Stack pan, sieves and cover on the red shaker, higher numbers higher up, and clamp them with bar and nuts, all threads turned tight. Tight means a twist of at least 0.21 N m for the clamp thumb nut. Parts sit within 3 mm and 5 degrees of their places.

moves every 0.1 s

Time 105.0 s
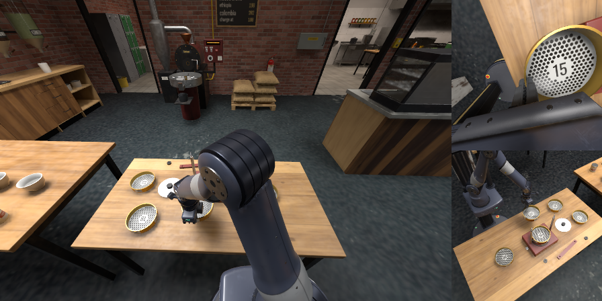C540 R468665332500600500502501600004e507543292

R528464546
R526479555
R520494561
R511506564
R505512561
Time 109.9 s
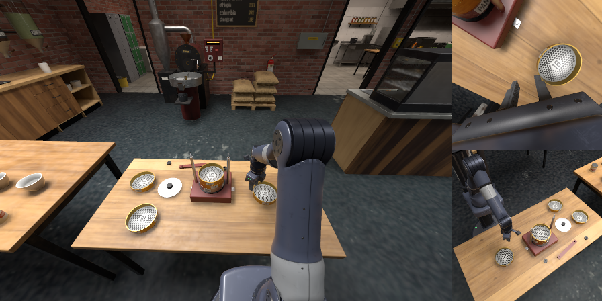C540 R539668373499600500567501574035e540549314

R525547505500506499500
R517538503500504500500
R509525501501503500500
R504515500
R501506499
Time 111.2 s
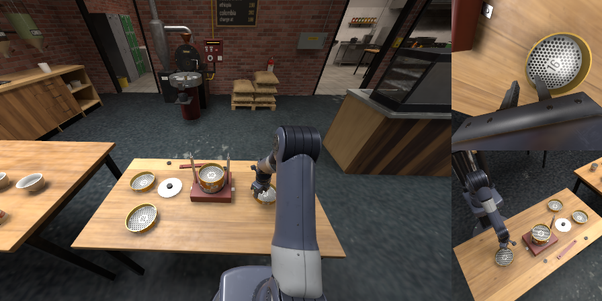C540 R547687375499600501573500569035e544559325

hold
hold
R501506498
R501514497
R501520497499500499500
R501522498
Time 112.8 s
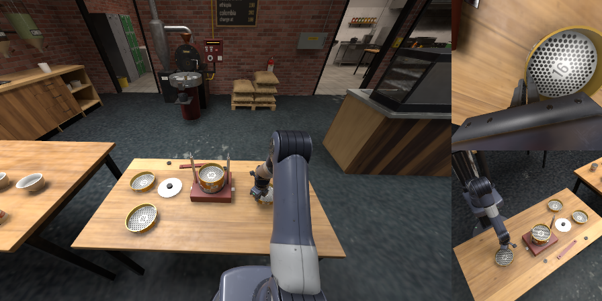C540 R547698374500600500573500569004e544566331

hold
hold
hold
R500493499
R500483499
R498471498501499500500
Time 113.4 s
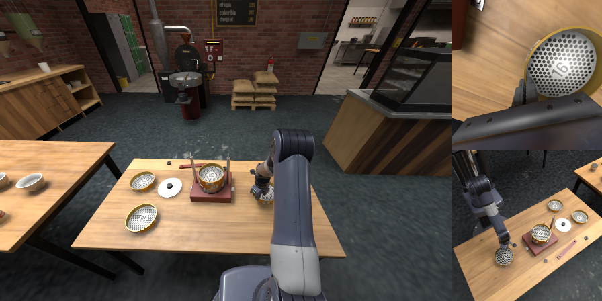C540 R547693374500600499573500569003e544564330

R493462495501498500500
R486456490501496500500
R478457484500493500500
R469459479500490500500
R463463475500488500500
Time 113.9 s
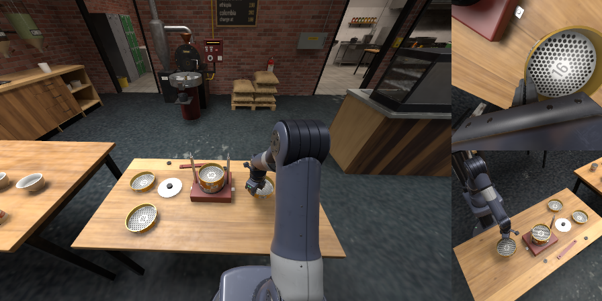C540 R535671366500600500563500577003e539549314

R457464472500487500500
R456467470500486500500
R454470471500485500500
R452471472500485500500
R450472476500484500500
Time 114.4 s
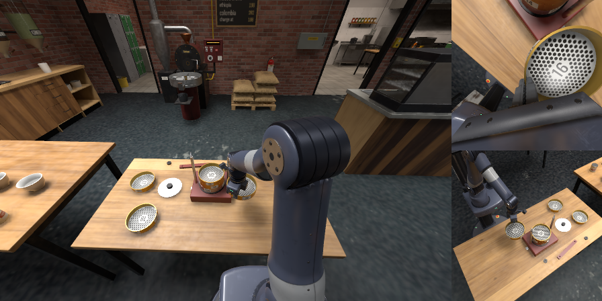C540 R510654351500600499540500592003e530538295

R447474480500482500500
R445479491500481500500
R445485504501480501500
R452493517500482501500
R465500528500486501500
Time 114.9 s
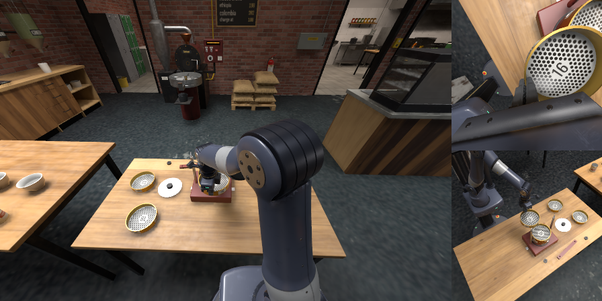C540 R483647352500600499507501600003e520539292

R480506539501492501500
R493510548
R501511549
R502510542501500500500
R502507531
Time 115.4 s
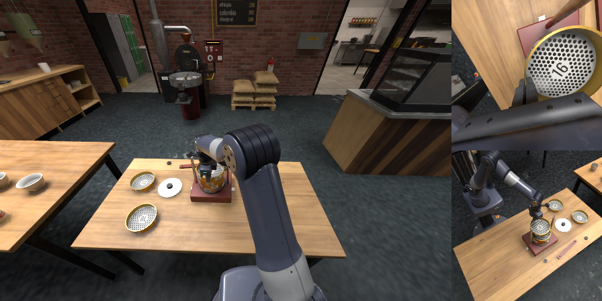C540 R479652375500600499502501600003e513550309

R502504519
R502501510
hold
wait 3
R501498499501500500500
hold
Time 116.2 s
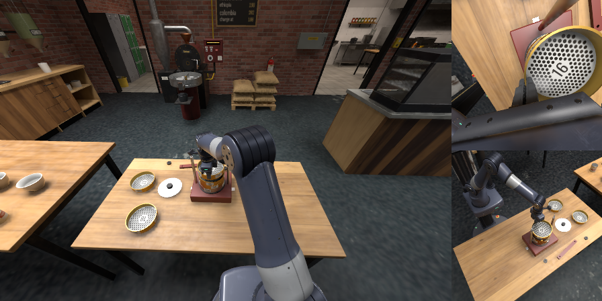C540 R480653379500600500502500600003e513553313

hold
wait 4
R501502500
R501507501
R501510500
R501510499
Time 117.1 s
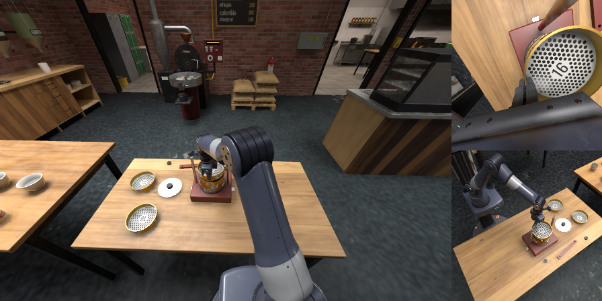C540 R480656379500600500502500600003e512554314

R501508499
R501504500
R501501499
hold
hold
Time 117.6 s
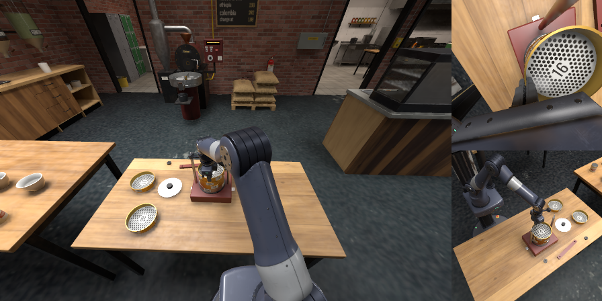C540 R479659379500600500502500600003e511555315

R501499499
hold
hold
R501499499500500500531
hold
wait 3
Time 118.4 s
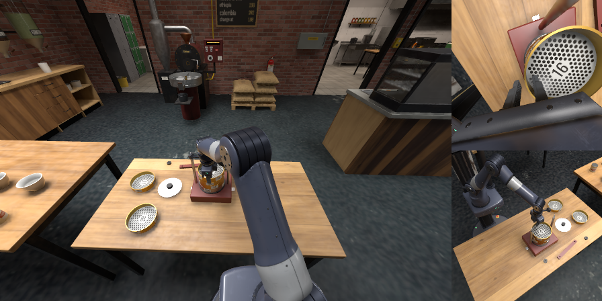C540 R479659379500600500502500600031e511555315

hold
hold
hold
R501488499
R500475498
R496465494500498501500
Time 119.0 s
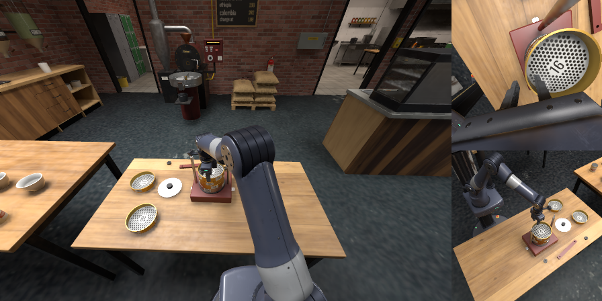C540 R479652378500600500502500600034e512553313

R490463488500495501500
R481467478500491500500
R474475470500488500500
R474483469500487500500
R479489475500489500500
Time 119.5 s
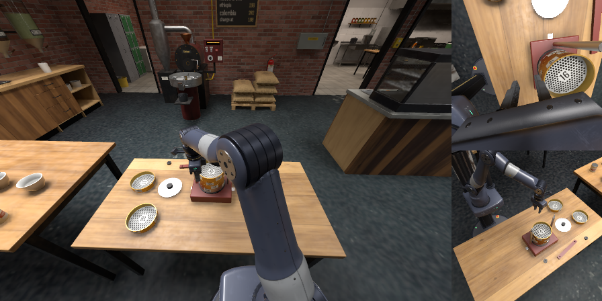C540 R467638366500600501483500598034e511546302

R486494482500492500500
R492496489500496500500
R497498495
hold
hold
hold
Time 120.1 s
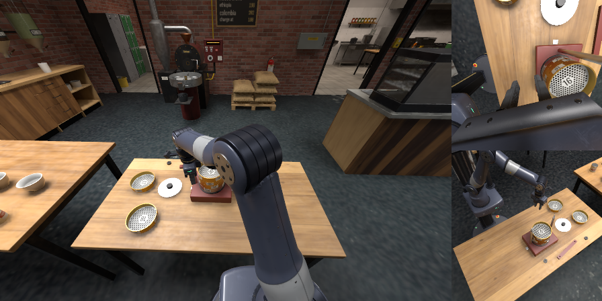C540 R464637362500600500477500597034e510545299

hold
B502502500
B507507500
B515515500
B523524500
B530531500
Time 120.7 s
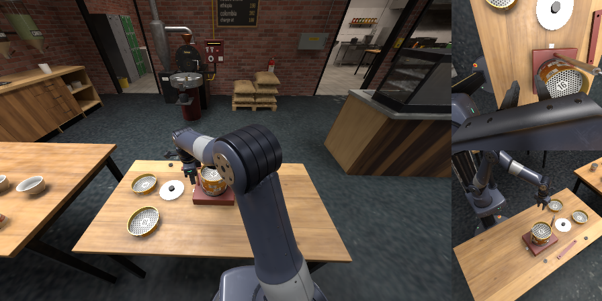C540 R463637362500600501477499597034e509545299

B534536500
B540542501
B543545501
B545547500
B546548500
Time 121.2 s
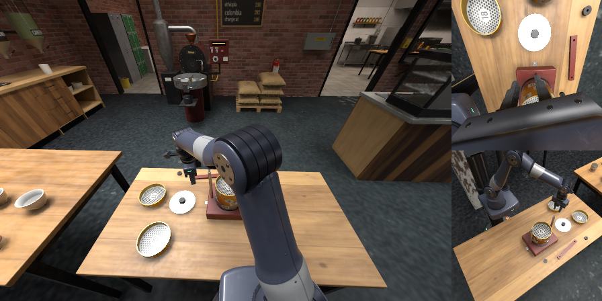C540 R464637362500600500477500597034e510545299

B546547500
B542544500
B538540501
B533535501
B528529500
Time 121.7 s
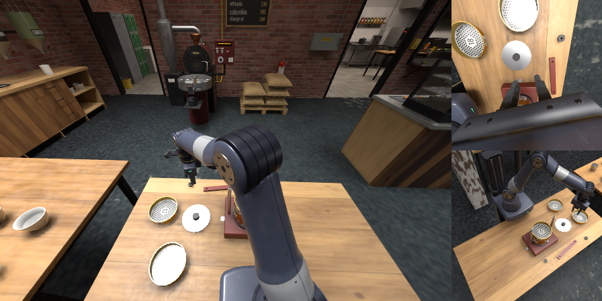C540 R464637362500600500477500597034e510545299

B522522500
B514514500
B506506500
hold
hold
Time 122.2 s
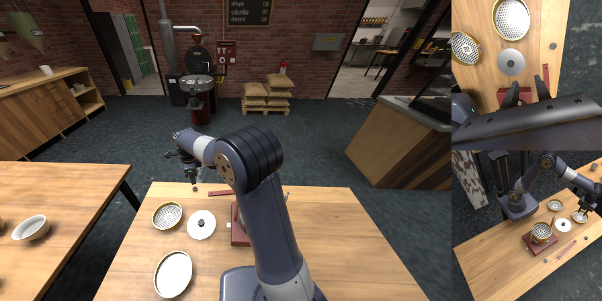C540 R464637362500600500477500597034e510545299

hold
hold
R496505494500497500500
R491513488500494500500
R483523482500490500500
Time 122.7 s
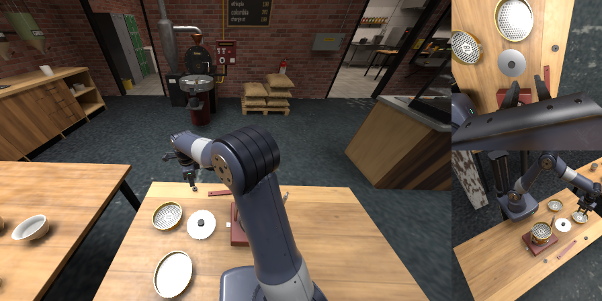C540 R462640360500600500473500596034e509546299

R478530477500487500500
R474536472500485500500
R473540470500484501500
R472543470500483501500
R473544473500484501500
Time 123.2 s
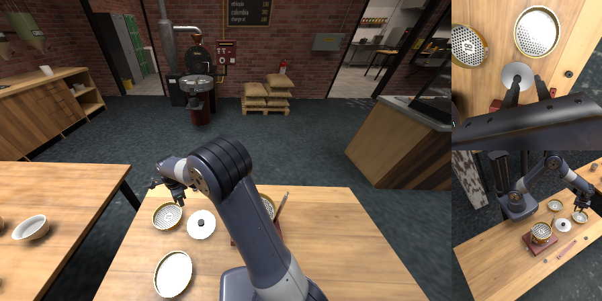C540 R447661345500600500447500585034e497552299

R477545476500487500500
R480545479500489500500
R486539485500491501500
R492529491500495501500
R497520495
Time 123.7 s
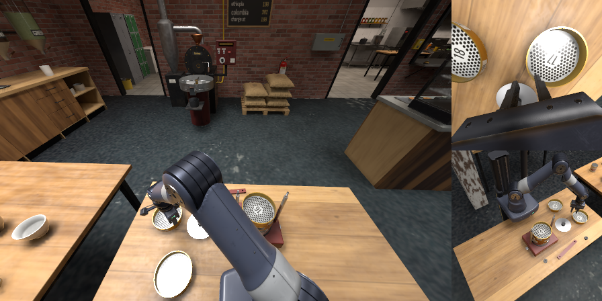C540 R437683336500600500432500573034e484563300

R499512498500499500500
R501505499
hold
hold
hold
hold
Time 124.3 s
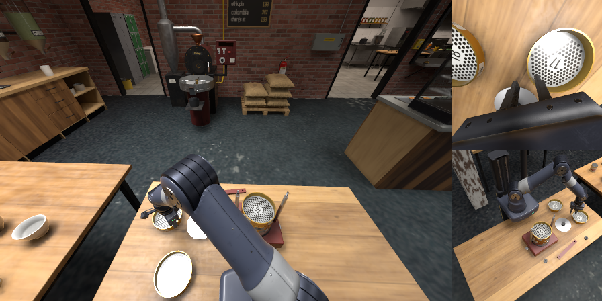C540 R437687335500600500431500573034e482565301

R499506501500500501500
R498514502
R498521502
R499522501
R500517500
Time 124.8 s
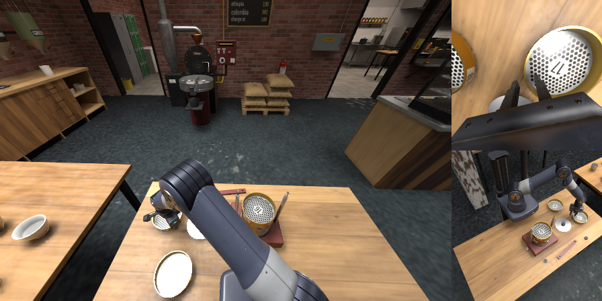C540 R436696336500600500431500573034e479571303

R501509499
R501504499
hold
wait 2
R501499500500500500466
hold
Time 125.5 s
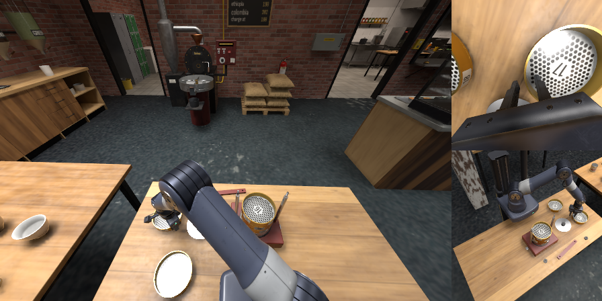C540 R436698336500600500431500573032e478573304

hold
hold
hold
hold
hold
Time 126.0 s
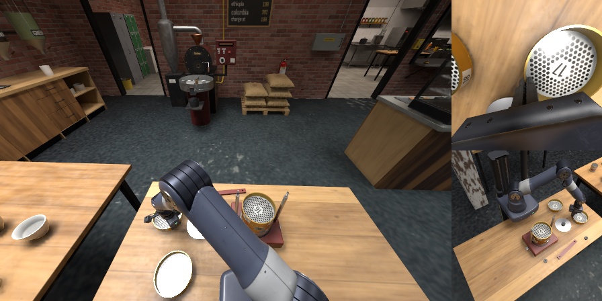C540 R436698336500600500431500573004e478573304

hold
R501493499
R501483499
R503471502500501501500
R509462504500502501500
R517455508501503500500
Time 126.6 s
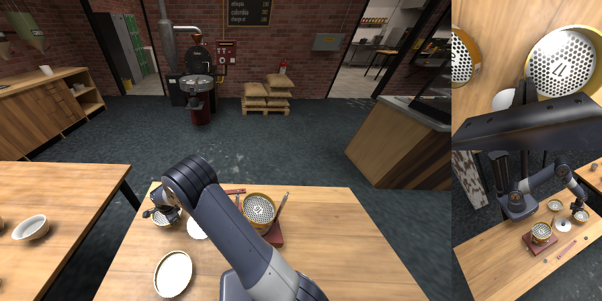C540 R438686337499600499432500574003e483565302

R525452511501505500500
R535452515500508500500
R543458518500510500500
R548462520500511500500
R551465520500512500500
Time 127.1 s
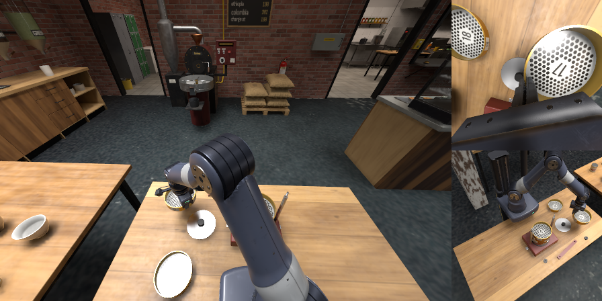C540 R457663346500600499445500583003e502549299

R553468521501512500500
R554469522501512500500
R554471521500513500500
R555472519500513500500
R557474515501513499500
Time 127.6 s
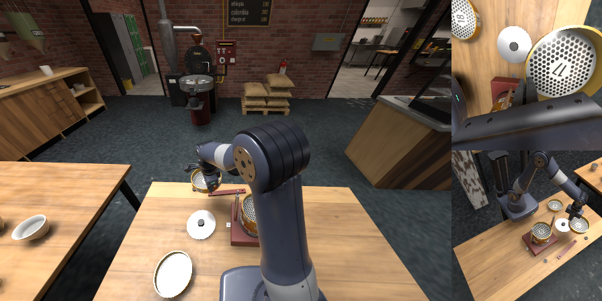C540 R486647357499600499466501594003e520540296

R560475512501514499500
R562479507501514500500
R562485499500513500500
R562491488500512500500
R560497478501511499500
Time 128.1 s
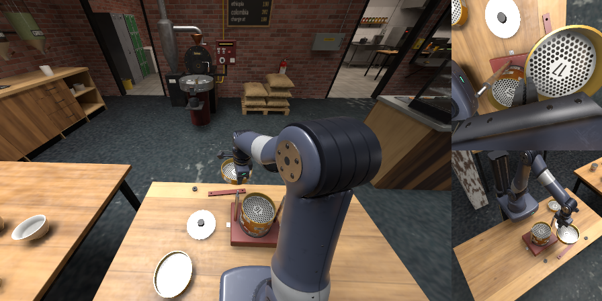C540 R519637358499600499491501600003e534535288

R552503469501510499500
R543507461500508499500
R528510455500505499500
R512511450
R502511450
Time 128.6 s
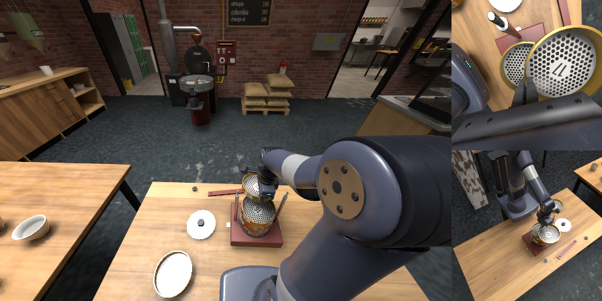C540 R538642337500600499503501600003e540530271

R499510456
R499508467
R499504480
R500502490
R500500496
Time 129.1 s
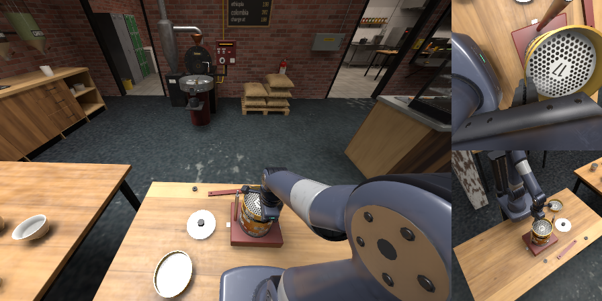C540 R538646321500600499503501600003e540530260

hold
hold
hold
R501499501501500500500
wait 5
R500500500
hold
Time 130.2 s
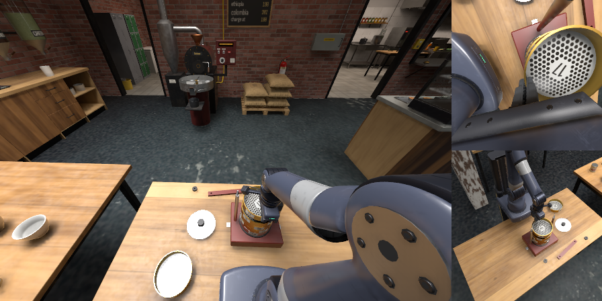C540 R538646321500600499503501600003e540530260

hold
hold
R499502500
R498506500
R498510500
R499511500
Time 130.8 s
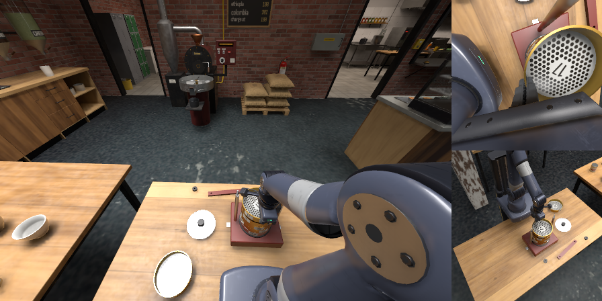C540 R537650321500600499503501600003e540530263

R500508500
R501505500
R501502500
hold
hold
R500500500499500500531
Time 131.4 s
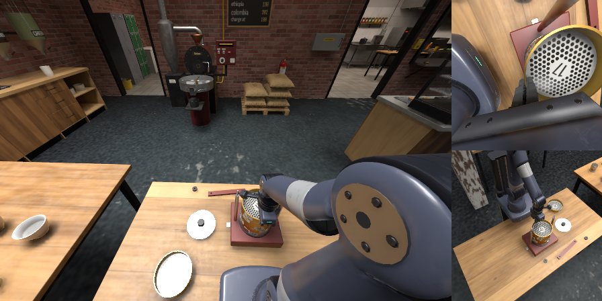C540 R537652321500600500503500600003e540530265

hold
hold
hold
hold
hold
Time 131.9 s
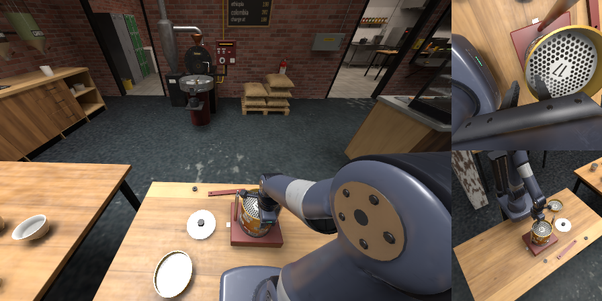C540 R537652321500600499503501600034e540530266

hold
hold
R501488499
R499475499
R493467495
R484465491501499500500
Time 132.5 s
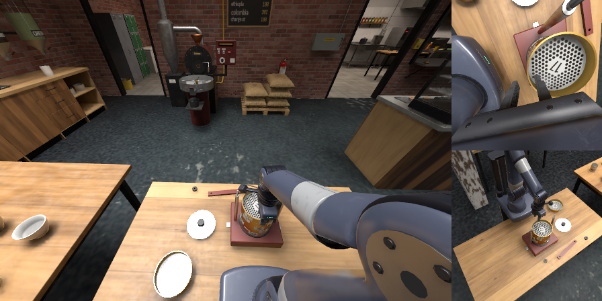C540 R534641320500600500503500600034e541530256

R472474484501497500500
R461485477500495500500
R451497472499494501500
R446506469500494501500
R444514468500493501500
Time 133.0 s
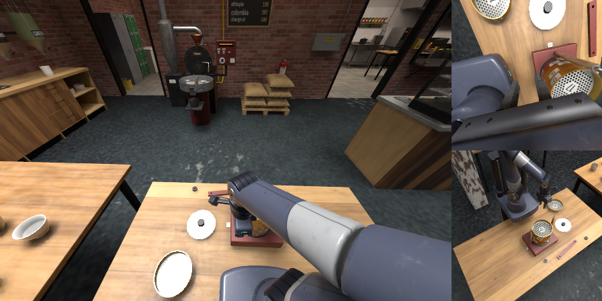C540 R510637306500600501493499600034e548531246

R445519468499493501500
R445525468499494501500
R447530469499495501500
R449534470499495501500
R451537471499496501500
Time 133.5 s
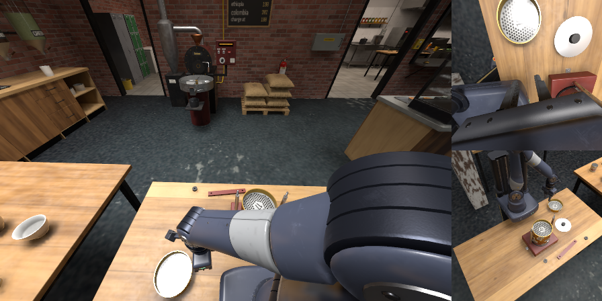C540 R481652289501600501482499598034e534530262

R454541472500497501500
R456544473500497501500
R458546474
R461547476499498501500
R470542482
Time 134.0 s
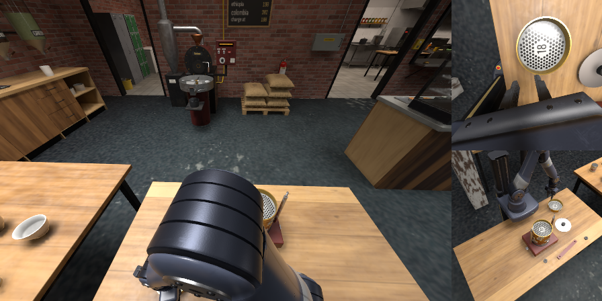C540 R458676275501600501478499598034e499540267

R479537487
R489527493500499501500
R496516497
R499507499
hold
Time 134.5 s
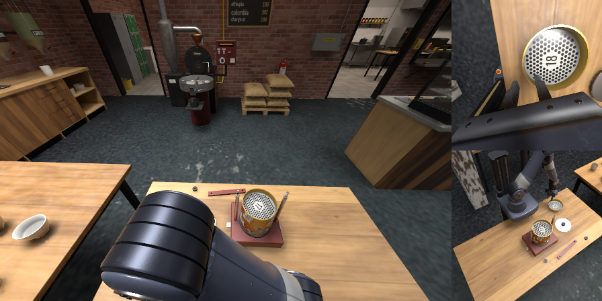C540 R453686272500600501477499597034e485549267

hold
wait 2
R498507498499500501500
R495515496
R495521497
R497523498
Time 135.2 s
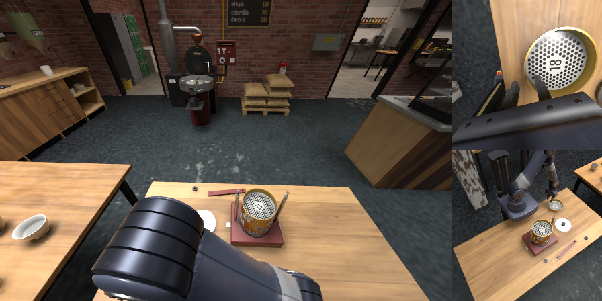C540 R452692271500600500477500597034e480554267

R499518500
R501511500
R501504500
hold
hold
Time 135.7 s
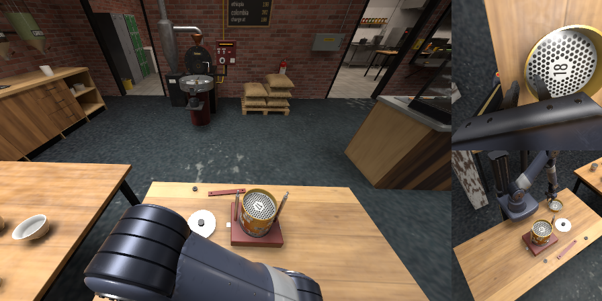C540 R451698271499600500477500597034e475558267

R501500500500500500466
hold
hold
hold
hold
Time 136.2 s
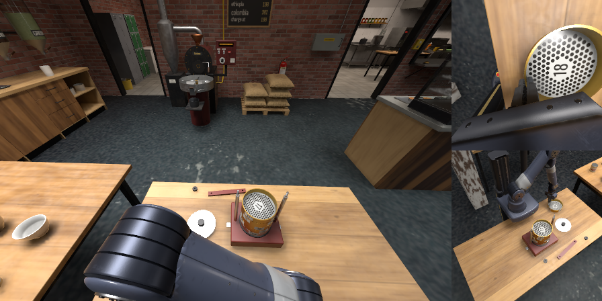C540 R451698271499600500477500597004e475558267

hold
R501498500
R501489500
R501477501
R505467503
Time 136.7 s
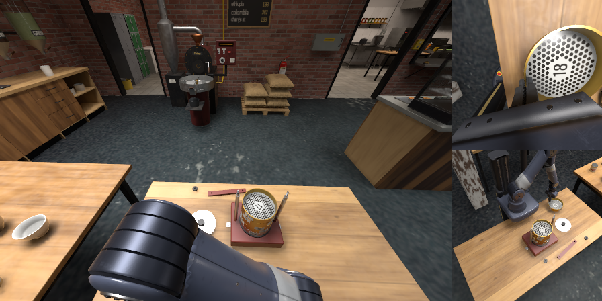C540 R452691271500600499477501597004e479555267

R509460505
R514452507
R519444510500501500500
R523442513
R526443515501501500500
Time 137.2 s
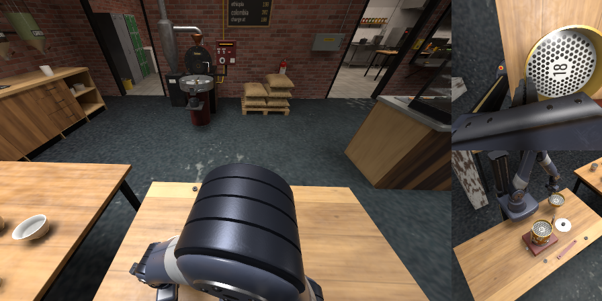C540 R461664276499600499478501598004e505537266

R530446517501501500500
R533448519500502500500
R537451521500503499500
R538454522501503499500
R540455523501502500500
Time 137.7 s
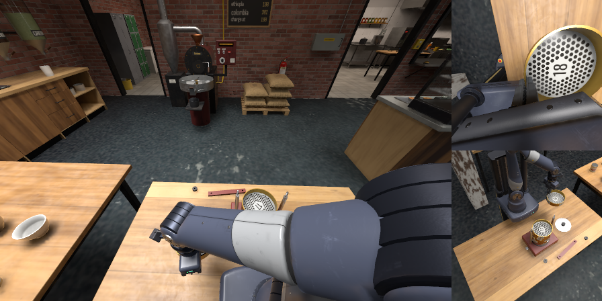C540 R480637287499600499483501599004e540530259

R542458524501502500500
R543459525501503499500
R543461526501504499500
R545462528501504499500
R546465528501504499500
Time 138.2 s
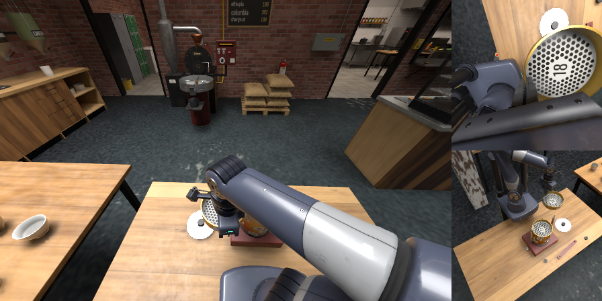C540 R504615301499600499489501599003e557533241

R548469530501504499500
R550476531501504499500
R553487534501506499500
R551501533501506499500
R543516528501505499500
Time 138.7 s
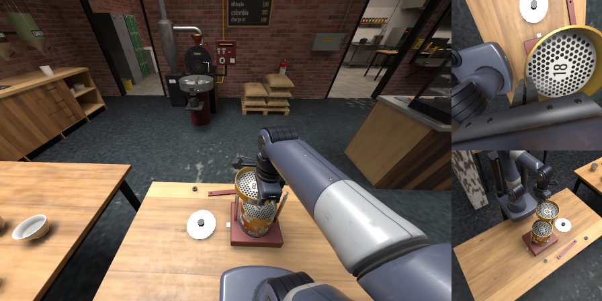C540 R531609317499600499499501600003e545533236

R533529521501504499500
R519542512501503499500
R507550505
R501547501
R500538501
